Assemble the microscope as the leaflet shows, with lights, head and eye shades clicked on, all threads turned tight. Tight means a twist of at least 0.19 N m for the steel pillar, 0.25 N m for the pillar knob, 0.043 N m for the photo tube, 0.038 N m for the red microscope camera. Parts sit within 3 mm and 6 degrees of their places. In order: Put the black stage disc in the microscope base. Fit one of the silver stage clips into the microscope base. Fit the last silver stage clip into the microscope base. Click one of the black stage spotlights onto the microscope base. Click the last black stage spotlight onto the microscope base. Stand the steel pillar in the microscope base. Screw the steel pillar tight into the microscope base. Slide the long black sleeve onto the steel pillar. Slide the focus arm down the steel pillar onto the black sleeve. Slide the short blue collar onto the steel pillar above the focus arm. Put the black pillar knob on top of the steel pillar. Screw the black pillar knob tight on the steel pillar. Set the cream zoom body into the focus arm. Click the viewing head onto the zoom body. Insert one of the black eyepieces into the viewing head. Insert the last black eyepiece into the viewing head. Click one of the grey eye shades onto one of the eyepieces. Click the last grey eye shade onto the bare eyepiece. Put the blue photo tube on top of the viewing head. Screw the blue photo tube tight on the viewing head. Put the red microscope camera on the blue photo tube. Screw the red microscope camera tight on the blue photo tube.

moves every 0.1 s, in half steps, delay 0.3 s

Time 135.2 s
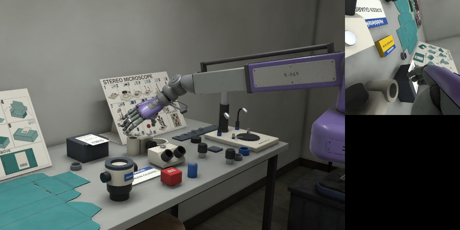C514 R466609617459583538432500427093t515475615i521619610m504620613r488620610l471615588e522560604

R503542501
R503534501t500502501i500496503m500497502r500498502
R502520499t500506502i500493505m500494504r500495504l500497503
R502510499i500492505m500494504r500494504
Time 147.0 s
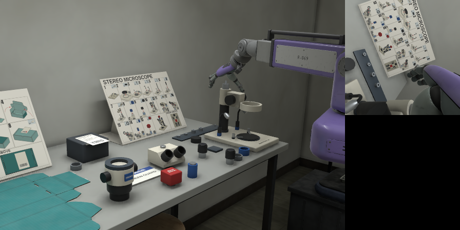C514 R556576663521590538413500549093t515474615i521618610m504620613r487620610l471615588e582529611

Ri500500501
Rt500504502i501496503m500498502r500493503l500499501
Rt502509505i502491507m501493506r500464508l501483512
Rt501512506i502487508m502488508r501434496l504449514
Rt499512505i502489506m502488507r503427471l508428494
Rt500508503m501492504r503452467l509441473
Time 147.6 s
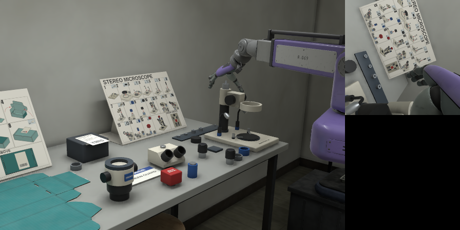C514 R556576662521591537413500549093t515476616i522616612m504619614r487615612l471614589e582529611

Rt501504501r503479472l506469470
Rl503492487
Rt499500499r501497493l501499498
R504504492497496502500t499503500i500497501m500496500l502499496
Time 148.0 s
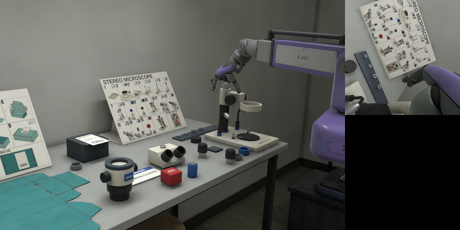C514 R556576662521591537413500549093t515490622i524604619m506606622r490536588l479537583e582529611

R507516478491488504500t499507500i500494502m500492500
R512534458484480508500t500509500i500492502m500490500
R520554438478474510500t500510500i500490502m500489500l501500499
R529570422473470511500t500510500i500491502m500489500
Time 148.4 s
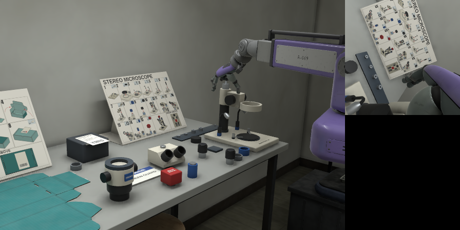C514 R556577661519591536412500547093t515492622i524602620m506603623r492531579l481533573e582529611

R534584411468468510500t500511500i500492501m500489500
R538592406470468509500t500509500i500492501m500495500
R541594407471470507500t500501500m500496500
R540590410475474505500t500499500i500497500
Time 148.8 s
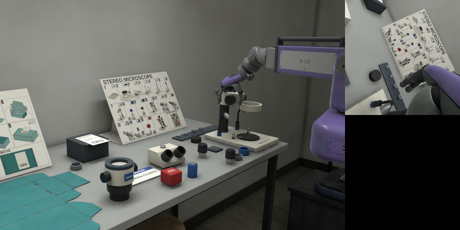C514 R560588648508597524405500530069t515505622i524590623m506589623r492531579l482532571e591536608

R537584419478480503500t499500500
R533576431483484500500t500503500
R529564446487488499500t500506500i500498500m500496500r500500498l500500499
R521550464t500501500i499500500m500499500r500500499l501500500
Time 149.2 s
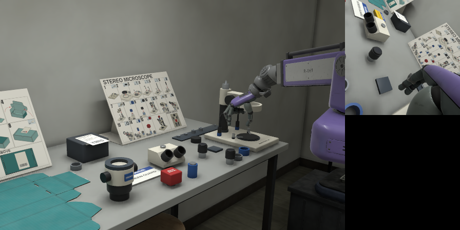C514 R567607630500600508401499511059t515509622i524583623m506584623r492531579l482532571e601550604

R510538483i500501500m500501500
R503526493t500499500i500501500m500502500l500500501
hold
hold
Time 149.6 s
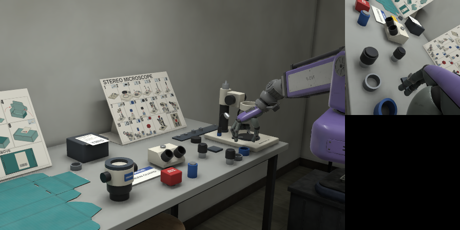C514 R572619620500600501400500505054t515513622i523582623m506582623r492531578l482532570e606560599

Rl501500500
hold
R500502500
R501518502498498501500
R499534503
R501540502
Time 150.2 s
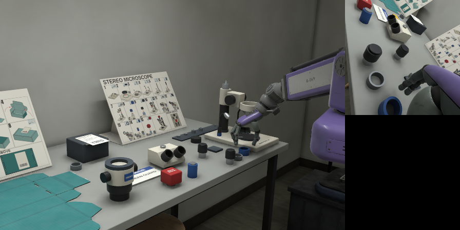C514 R572622619500600501400500505056t515512622i524583623m506583623r492531578l482532570e606563599

R500534500t500502500i500499500m500498500
R502524499t500505500i500495500m500495500
R500510500
Ri500496500m500495500
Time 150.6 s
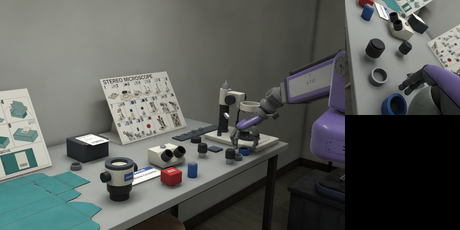C514 R572627620499600500400499504056t515512622i524583623m506583623r492531578l482532570e606568600

Ri500495500m500495500
Rt500501500i500495500m500495500
Rt500502500i500495500m500495500
R500500500t500503500i500494500m500495500
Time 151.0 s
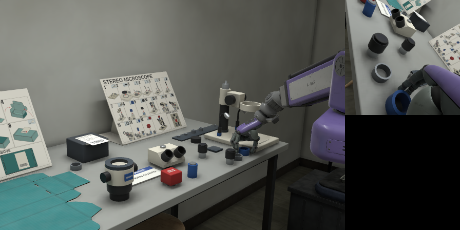C514 R572630620500600500400500504046t515516622i524578623m506578623r492531578l482532570e606570600

Rt500503500i500494500m500495500
Rt500502500i500499500m500499500
Rt500508498i500497499m500498499r500500499l501500499
Rt501515497i499494499m500495498r500499496l501499497
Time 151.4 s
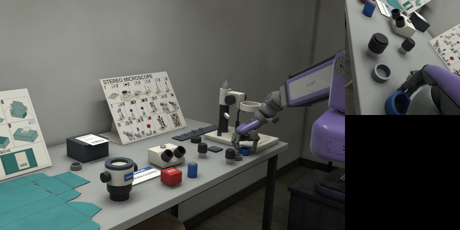C514 R572630620500600500400500504039t515517622i524572623m506571623r492531578l482532570e606570600

Rt501517496i499492499m500493498l502499496
Rr500499496l502499496
Rt502516496i499490498m500491497r500499496l502500496
Rr500499496l501499496
R500488500r500499496l501499496
R500470500500502500500m499492498r500499496l501499496
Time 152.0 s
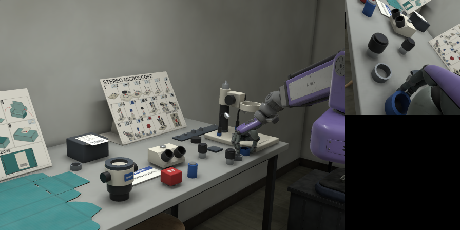C514 R572630620500600500400500504036t515519622i524572623m506571623r492530574l483531566e606570600

R498446508500504500500i499491499r500499496
R496422519500510500500r500499496
R491402537500516500500r500499496l500501499
R488390549500524500500
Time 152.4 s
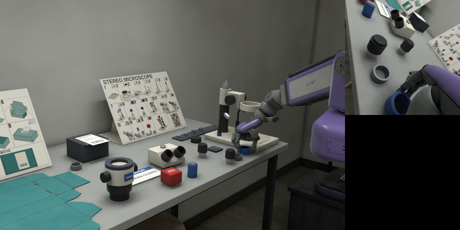C514 R572628620500600500400500504036t515519622i524571623m507570622r492529570l484530561e606568600

R485384563500530500500
R482386570500536500500r499500497l500501499
R481388576501538502500
R479390580501540502500
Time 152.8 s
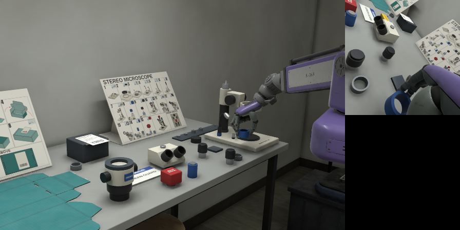C514 R570610626500600500401500514036t515519622i524571623m506570623r492528566l483530558e605554603

R477394583501542502500
R475400587501544502500
R476406593501544502500
R478412600503544501500
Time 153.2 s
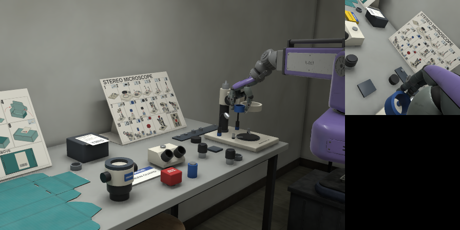C514 R567587641500600500408500539036t515519622i524571623m506570623r492528565l483531557e601536610

R481426600503544501500
R482444594503540501500
R485462585503534501500
R489478573502528499500
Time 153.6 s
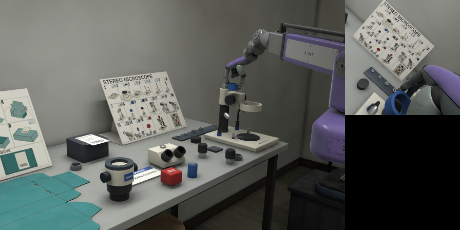C514 R562569659499600500424500564036t515519622i524571623m506570623r492528564l483531556e594521621

R493500553500520500500
R496520534501512502500
R500530517503506501500
R502530506
